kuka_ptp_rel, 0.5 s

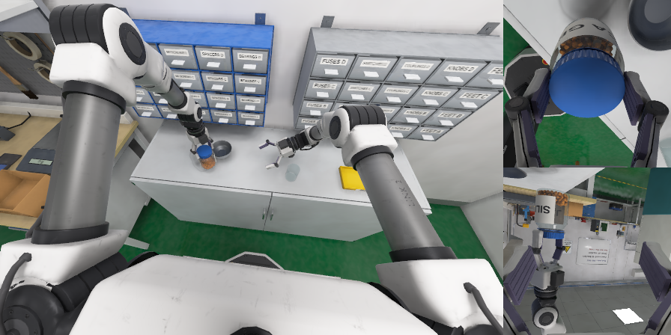R joints 97 -8 63 68 -76 24, 586 14 155, -28 86 -42, -91 -38 -16, 96. L joints 122 5 95 -7 -27 -126, 582 283 167, 0 1 -100, 79 -61 0, 67. Torso joints 788. Camera 128 9 767, 54 7 -84, 12 -99 0

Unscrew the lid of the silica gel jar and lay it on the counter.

R: PTP_REL {A1 -5.61, A2 -1.89, A3 -5.41, A4 11.41, A5 -4.33, A6 7.38}
L: PTP_REL {A1 1.85, A2 -15.26, A3 -1.40, A4 16.78, A5 -3.57, A6 -20.28}
L: GRIP(57.4)
